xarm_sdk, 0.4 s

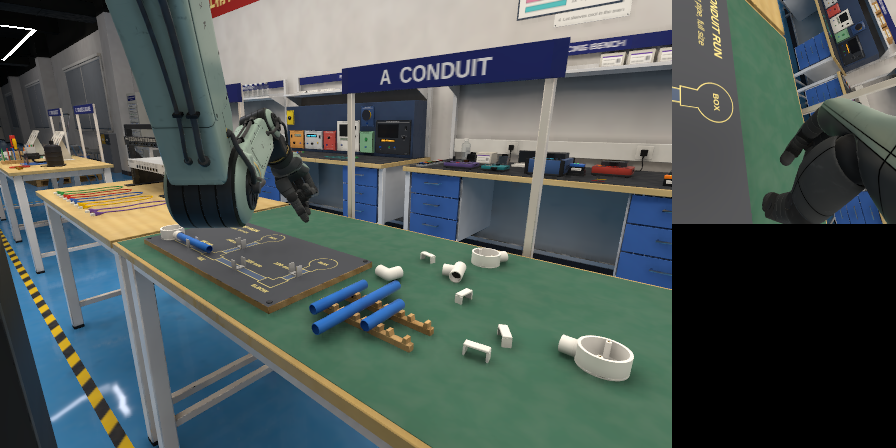R 411 532 108, 38 -15 -91, 43 90 3, 23, tips 20 26 148, 20 85 150, 8 52 89, -13 48 80. Camera 90 -350 337, 40 87 -27, 91 -42 -1
arm.set_servo_cartesian([410.6, 532.2, 108.2, 178.1, 24.0, 153.5])
arm.set_gripper_position(172)
arm.move_thumb(19.7, 26.4, 148.2)
arm.move_index(19.6, 85.5, 149.6)
arm.move_middle(8.4, 52.3, 89.1)
arm.move_ring(-13.1, 48.1, 79.8)

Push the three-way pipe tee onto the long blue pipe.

arm.set_servo_cartesian([495.1, 470.3, 107.5, 177.9, 25.8, 170.4])
arm.set_gripper_position(174)
arm.move_thumb(19.8, 26.4, 148.3)
arm.move_index(19.3, 85.2, 149.6)
arm.move_middle(8.3, 52.4, 89.4)
arm.move_ring(-13.1, 48.1, 79.9)
